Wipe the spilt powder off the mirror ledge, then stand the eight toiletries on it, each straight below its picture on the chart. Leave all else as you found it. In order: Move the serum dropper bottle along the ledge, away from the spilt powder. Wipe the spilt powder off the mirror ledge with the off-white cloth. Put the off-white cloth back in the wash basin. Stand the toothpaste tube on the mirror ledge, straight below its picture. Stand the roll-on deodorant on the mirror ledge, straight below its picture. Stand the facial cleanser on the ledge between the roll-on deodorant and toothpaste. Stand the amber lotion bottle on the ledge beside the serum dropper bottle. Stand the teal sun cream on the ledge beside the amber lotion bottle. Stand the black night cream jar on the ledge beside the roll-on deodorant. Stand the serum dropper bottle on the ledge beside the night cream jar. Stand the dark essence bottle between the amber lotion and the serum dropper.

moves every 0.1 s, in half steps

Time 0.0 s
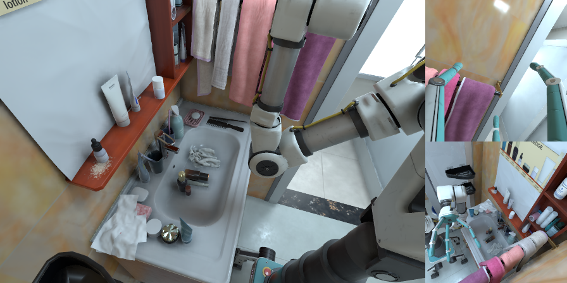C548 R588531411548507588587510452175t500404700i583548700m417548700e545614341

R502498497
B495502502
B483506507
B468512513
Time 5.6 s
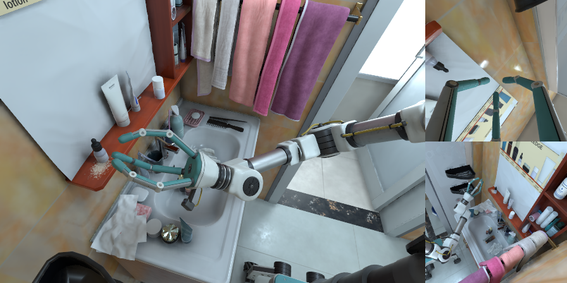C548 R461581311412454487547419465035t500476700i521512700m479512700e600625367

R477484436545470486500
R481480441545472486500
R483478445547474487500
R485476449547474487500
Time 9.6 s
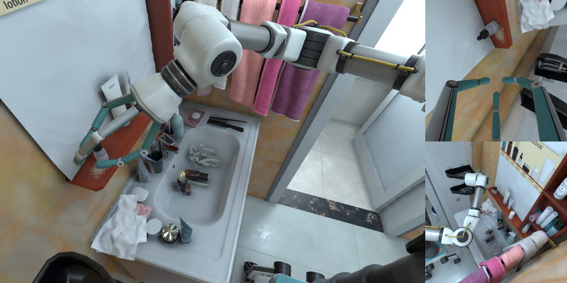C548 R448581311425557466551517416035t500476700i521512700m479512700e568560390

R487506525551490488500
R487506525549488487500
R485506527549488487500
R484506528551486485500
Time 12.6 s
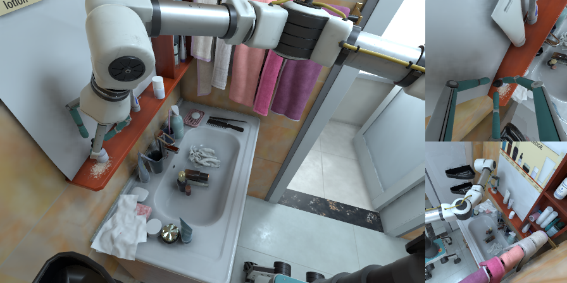C548 R437600335453587517582549472035t500476700i521512700m479512700e548542367

R492550501
R496532499
R498516499
hold
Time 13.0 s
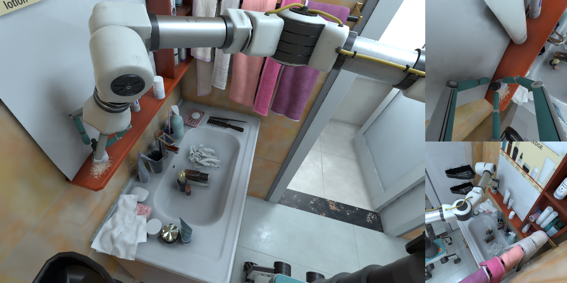C548 R435605335453587517582550472035t500476700i521512700m479512700e547545367

Rt500503500i497499500m503499500
Rt500505500i496498500m504497500
Rt500505500i496497500m504497500
Rt500505500i496497500m504497500
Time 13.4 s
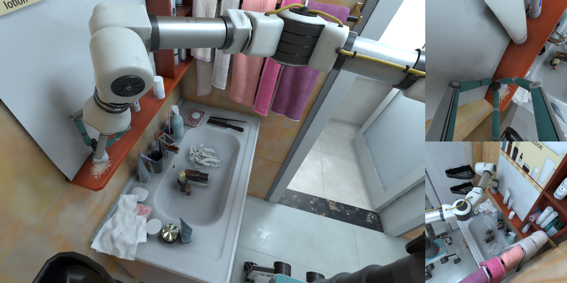C548 R435605335453587517582550472025t500481700i517509700m483509700e547546367

Rt500505500i496497500m505498500
Rt500505500i495498500m505498500
Rt500501500i495498500m505498500
Rt500504498i495497498m505497498
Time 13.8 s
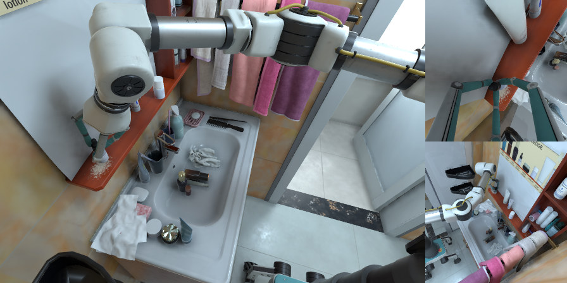C548 R435605335453587517582550472019t500484700i514508700m486508700e547546367

Rt500509496i489493495m511493495
Rt500514495i483490492m517490492
Ri482490493m518490493
Ri482491493m518491493
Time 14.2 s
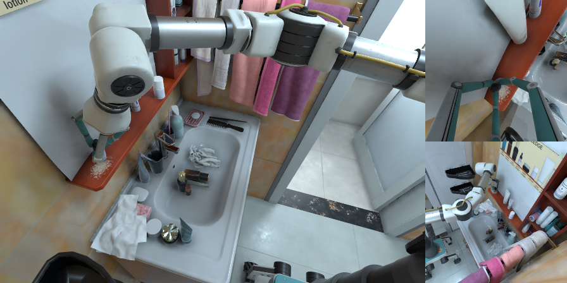C548 R435605335453587517582550472015t500488698i513507699m487506699e547546367

hold
Rt500510497
hold
hold
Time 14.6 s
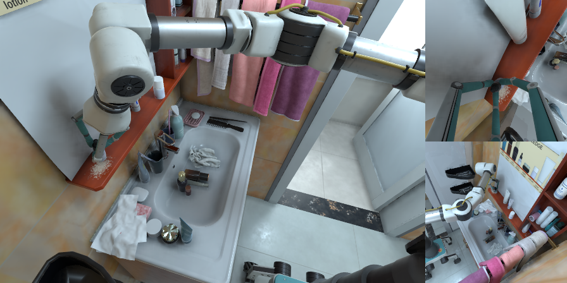C548 R435605335453587517582550472015t500488698i513507699m487506699e547546367

R508482499m519492493
R516468502499498502500
R534456508498496499500
R554458517498492496500
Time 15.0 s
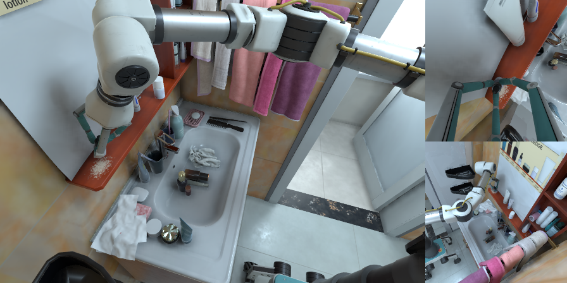C548 R438601336453587516582550472014t500489698i513507699m487507699e549544369

R564466535499486492500i481493493m518493493
R564476555498482489500
R548484570498480486500
R528490577497482488500
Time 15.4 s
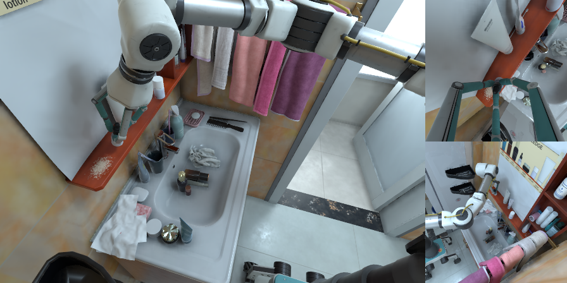C548 R447598344457590511587545480014t500489698i513507699m487507699e555543379

R507494568497486490500
R498498553498490493500t500508498m519494493
R496498532
hold
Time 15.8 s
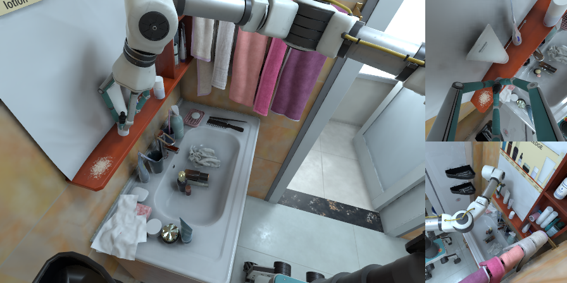C548 R447598353460591507590541484014t500489698i513507699m487507699e558544382

hold
Rt500507497i480494492m520494492
hold
hold
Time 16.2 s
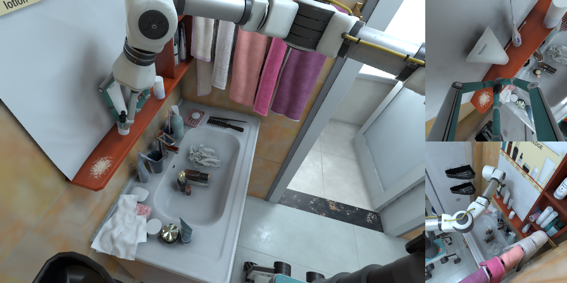C548 R447598353460591507590541484014t500490698i513508699m488508699e558544382

hold
hold
R497496498501492496500t500505499
R491496498501484488500
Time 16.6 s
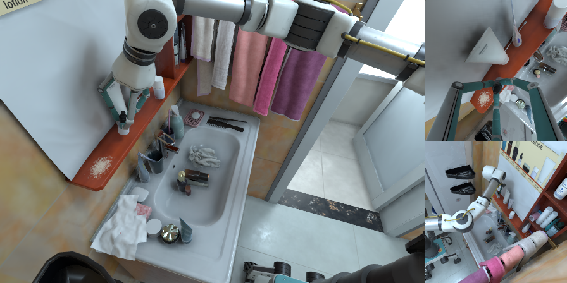C548 R447598353461592507591540485014t500490698i513508699m488508699e558544382

R486496499500478483500
R483498500500476480500i479494492
R486500499498474479500
R486502499500474480500
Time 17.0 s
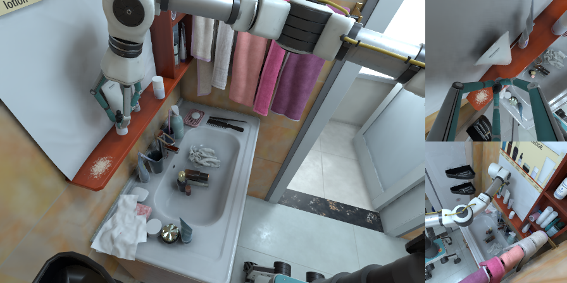C548 R445598353470596501595530497014t500490698i513508699m487508699e553543375

R487504501500472480500
R488506499500474480500t500505499
R491512498500478483500m521494492
R497518498501484488500
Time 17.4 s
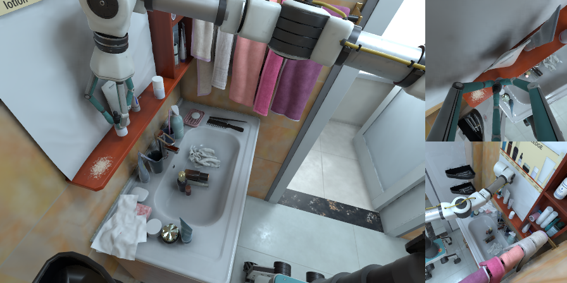C548 R443600354481598497598520510014t500489699i513508699m488508699e547541365

R500524497
R501528498
R501526498t500504499
R501522498500500500500i478495492
